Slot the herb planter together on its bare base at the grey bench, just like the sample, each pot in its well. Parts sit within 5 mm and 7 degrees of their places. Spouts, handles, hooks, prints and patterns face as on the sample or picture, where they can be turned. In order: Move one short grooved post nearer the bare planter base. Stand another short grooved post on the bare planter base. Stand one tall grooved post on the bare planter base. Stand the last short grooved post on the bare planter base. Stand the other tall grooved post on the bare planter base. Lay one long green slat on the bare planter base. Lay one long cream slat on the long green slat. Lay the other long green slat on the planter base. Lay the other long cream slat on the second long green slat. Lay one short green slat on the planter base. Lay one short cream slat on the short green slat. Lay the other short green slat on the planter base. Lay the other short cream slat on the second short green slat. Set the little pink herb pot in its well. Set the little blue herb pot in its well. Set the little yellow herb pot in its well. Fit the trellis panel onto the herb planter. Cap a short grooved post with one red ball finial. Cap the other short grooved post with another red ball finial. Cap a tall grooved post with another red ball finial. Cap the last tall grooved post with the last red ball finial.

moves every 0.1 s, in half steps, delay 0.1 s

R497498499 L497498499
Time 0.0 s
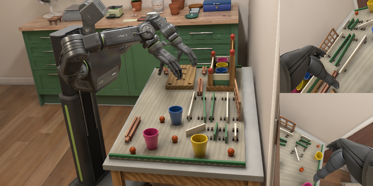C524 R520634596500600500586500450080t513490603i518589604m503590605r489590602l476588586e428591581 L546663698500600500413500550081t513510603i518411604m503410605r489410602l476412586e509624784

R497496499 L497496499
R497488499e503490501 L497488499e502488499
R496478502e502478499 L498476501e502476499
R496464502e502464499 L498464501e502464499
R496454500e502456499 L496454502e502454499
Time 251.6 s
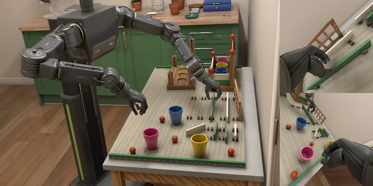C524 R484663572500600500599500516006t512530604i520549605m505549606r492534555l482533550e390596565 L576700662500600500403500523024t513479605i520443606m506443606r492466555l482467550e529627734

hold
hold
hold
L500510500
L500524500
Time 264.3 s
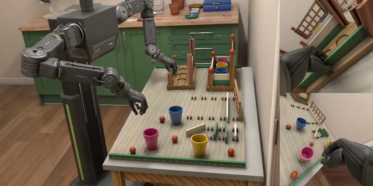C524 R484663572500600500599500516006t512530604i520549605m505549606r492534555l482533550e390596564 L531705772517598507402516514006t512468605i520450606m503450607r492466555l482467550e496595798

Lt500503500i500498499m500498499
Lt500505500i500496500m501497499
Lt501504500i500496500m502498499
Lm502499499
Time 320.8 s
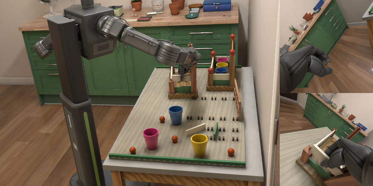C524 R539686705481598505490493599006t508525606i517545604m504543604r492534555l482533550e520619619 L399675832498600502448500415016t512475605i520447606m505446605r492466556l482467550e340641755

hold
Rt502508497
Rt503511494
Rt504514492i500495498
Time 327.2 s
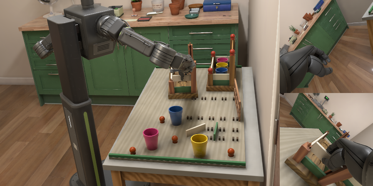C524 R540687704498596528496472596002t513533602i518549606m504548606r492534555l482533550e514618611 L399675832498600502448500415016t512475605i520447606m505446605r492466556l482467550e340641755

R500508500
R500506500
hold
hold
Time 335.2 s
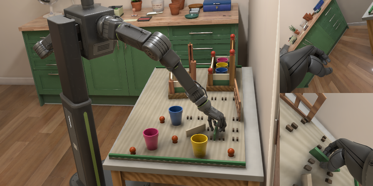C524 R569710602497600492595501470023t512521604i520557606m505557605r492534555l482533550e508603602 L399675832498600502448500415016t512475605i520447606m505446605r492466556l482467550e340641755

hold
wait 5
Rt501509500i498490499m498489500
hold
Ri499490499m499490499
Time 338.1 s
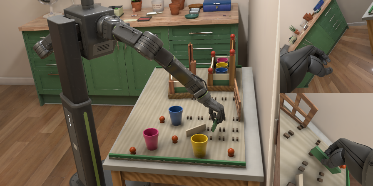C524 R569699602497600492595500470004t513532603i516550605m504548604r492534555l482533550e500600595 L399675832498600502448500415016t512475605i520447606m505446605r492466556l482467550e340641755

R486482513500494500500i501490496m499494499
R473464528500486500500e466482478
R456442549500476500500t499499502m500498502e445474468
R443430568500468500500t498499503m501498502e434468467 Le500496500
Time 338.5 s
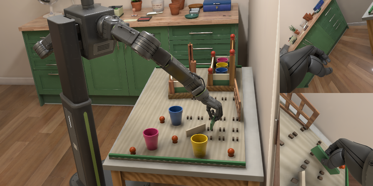C524 R565694606498600491597500477004t513529604i517546604m503546605r492534555l482533550e495598592 L399675832498600502448500415016t512475605i520447606m505446605r492466556l482467550e340640755

R438426586500462500500
R439432597500462500500t500506500m501498500
R444440608500462500500t501511497m501498498
R448450617500462500500t502514494m500499497
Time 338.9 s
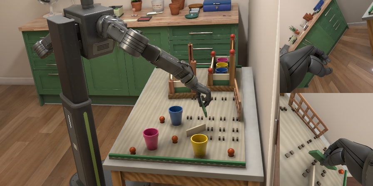C524 R555681623500600490600500499004t511527607i517543603m504546607r492534555l482533550e485593588 L399675832498600502448501415016t512475605i520447606m505446605r492466556l482467550e340640755

R453460621501462502500
R456466624501462502500
R460472627501462502500t501504498m499498499
R461476630501462502500t501505499m499497500
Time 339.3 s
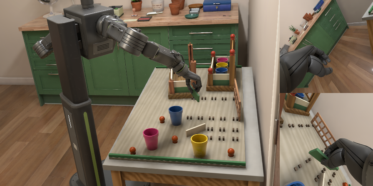C524 R548675641502599490598500520004t511529605i517545603m504547605r492534555l482533550e486592589 L399675832498600502448501415016t512475605i520447606m505446605r492466556l482467550e340640755

R463480630501462502500t502507498m499496499
R466482631500462500500t503511498m500495499
R470484631500462500500t504514497
R470486631500462500500t504516496m501496499
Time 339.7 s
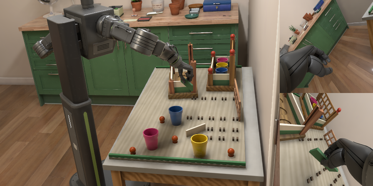C524 R541672668504599490590501545004t513528605i517544603m502545606r492534555l482533550e499596595 L399675832498600502448501415016t512475605i520447606m505446605r492466556l482467550e340640755

R473488632500462500500
R475490631501462502500
R477492632503462501500
R477494632502464499500e581526595
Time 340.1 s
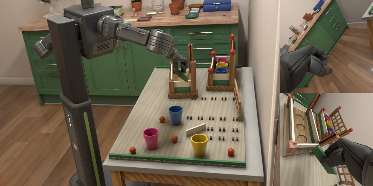C524 R537670688506599491578501562003t514530605i517546604m503545606r492534555l482533550e511601604 L399675832498600502448500415016t512475605i520447606m505446605r492466556l482467550e340640755

R480496633502464499500e577520605
R482498632500462500500
R484500633500462500500
R486500632500462500500
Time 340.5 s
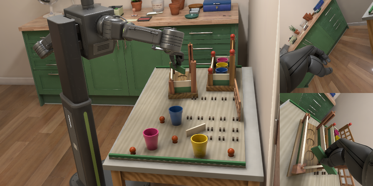C524 R534670715508599493560501580003t514530605i517546604m503545606r492534555l482533550e528606627 L399675832498600502448500415016t512475605i520447606m505446605r492466556l482467550e340640755

R488502631502464499500
R491504632502464499500e533504619
R495506632502464499500
R500508632502462499500
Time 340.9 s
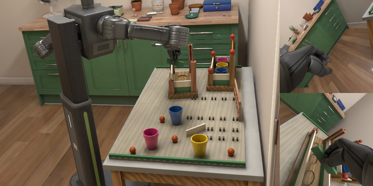C524 R533670736509599494543501590003t514530605i517546604m503545606r492534555l482533550e533608643 L399675832498600502448500415016t512475605i520447606m505446605r492466556l482467550e340640755

R507510629502462499500
R513512628502462499500
R525516625502462499500
R533520619502464499500
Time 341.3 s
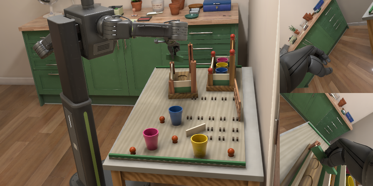C524 R535673763510599496517502598003t514530605i517546604m503545606r492534555l482533550e535608670 L399675832498600502448500415016t512475605i520447606m505446605r492466556l482467550e340641755

R533518599502470499500
R528514575504478498500e478508576
R519508540504488498500
R511502515
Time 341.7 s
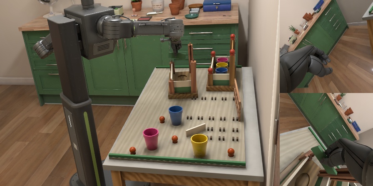C524 R539676779511599498502502600003t514530605i517546604m503545606r492534555l482533550e531609685 L399675832498600502448500415016t512475605i520447606m505446605r492466556l482467550e340641755

hold
hold
hold
hold
hold
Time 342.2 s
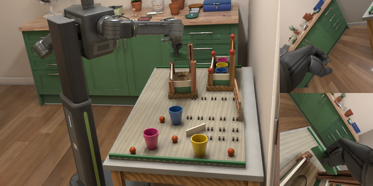C524 R540676779511599499502501600003t514530605i517546604m503545606r492534555l482533550e531609686 L399675832498600502448500415016t512475605i520447606m505446605r492466556l482467550e340641755

R499500494
hold
R499500494
R500500496
hold
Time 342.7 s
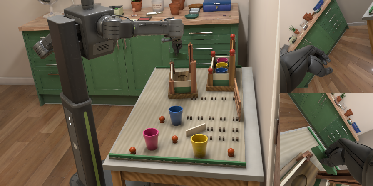C524 R540676778511599499502501600003t514530605i517546604m503545606r492534555l482533550e531609685 L399675832498600502448500415016t512475605i520447606m505446605r492466556l482467550e340641755

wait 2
R501500497497494495500
R501500497496490486500
R501502497495488480500
R502502499495486480500
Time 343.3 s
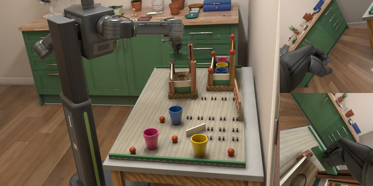C524 R541677778514599498499502600003t514530605i517546604m503545606r492534555l482533550e531609686 L399675832498600502448500415016t512475605i520447606m505446605r492466556l482467550e340641755

R504502498495486480500
R503502497493488481500
R501500497496492486500
hold
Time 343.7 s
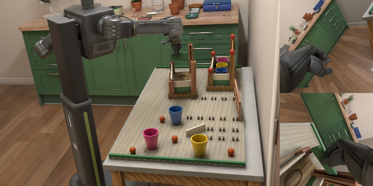C524 R542677778528596496491507599003t514530605i517546604m503545606r492534555l482533550e531607687 L399675832498600502448500415016t512475605i520447606m505446605r492466556l482467550e340641755

hold
hold
R500502496
R502504495
R504504494502500499500
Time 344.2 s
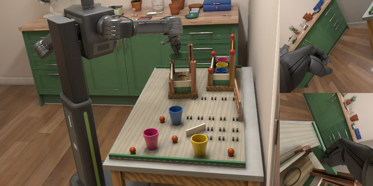C524 R542677778529596496490508599003t514530605i517546604m503545606r492534555l482533550e531608687 L399675832498600502448500415016t512475605i520447606m505446605r492466556l482467550e340641755

R505500496
hold
R501498497500502500500
R501498497500500500500
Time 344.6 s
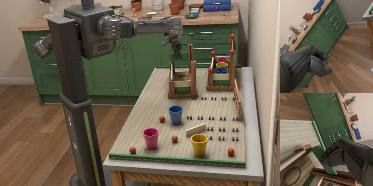C524 R542678778530595496490507599003t515530605i517546604m503545606r492534555l482533550e531608687 L399675832498600502448500415016t512475605i520447606m505446605r492466556l482467550e340641755

R502498499500498500500
hold
R503500497500500500500
R505500496
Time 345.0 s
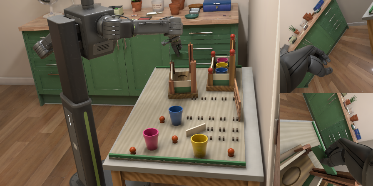C524 R543678778530595496489507599003t515530605i517547604m503545606r492534555l482533550e531608687 L399675832498600502448500415016t512475605i520447606m505446605r492466556l482467550e340641755

R506498495
R505498497
hold
hold
